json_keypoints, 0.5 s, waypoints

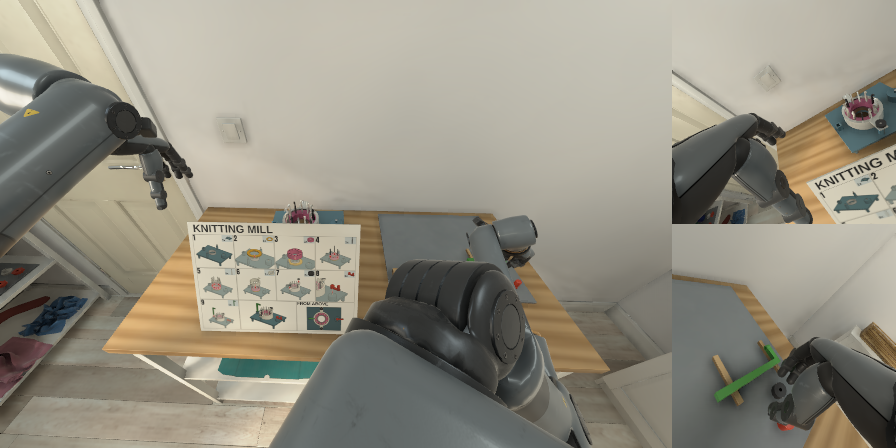R -109 -710 863, 1 0 -100, -59 -81 0, 37, tips 17 20 123, 26 74 124, 6 74 125, -13 41 66. L 604 -232 1165, 0 1 -100, -65 76 0, 96, tips 17 13 122, 29 -106 123, 6 -107 125, -18 -107 121. Base. Head -58 42. Camera 95 -71 1425, 39 -63 -67, -85 -53 0
{"right": {"points": [-109.6, -710.4, 982.9, -92.1, -687.2, 863.0, -125.6, -733.4, 862.8], "thumb": [17.0, 20.3, 123.4], "index": [26.0, 73.9, 124.4], "middle": [5.6, 73.7, 124.6], "ring": [-13.1, 40.5, 66.4]}, "left": {"points": [603.2, -233.1, 1285.4, 566.1, -188.2, 1165.5, 641.3, -276.6, 1165.3], "thumb": [16.9, 12.7, 122.0], "index": [29.1, -106.0, 123.5], "middle": [5.6, -106.9, 124.6], "ring": [-18.0, -107.0, 121.0]}, "base": [0.0, 0.0, 0.000], "head": [-1.013, 0.735]}

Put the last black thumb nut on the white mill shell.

{"right": {"points": [-132.7, -719.9, 966.0, -112.1, -699.0, 846.2, -151.5, -740.5, 845.8], "thumb": [16.6, 20.6, 123.4], "index": [25.8, 74.0, 124.4], "ring": [-13.3, 40.5, 66.4]}, "left": {"points": [603.1, -233.3, 1285.4, 566.0, -188.4, 1165.5, 641.1, -276.7, 1165.2]}}
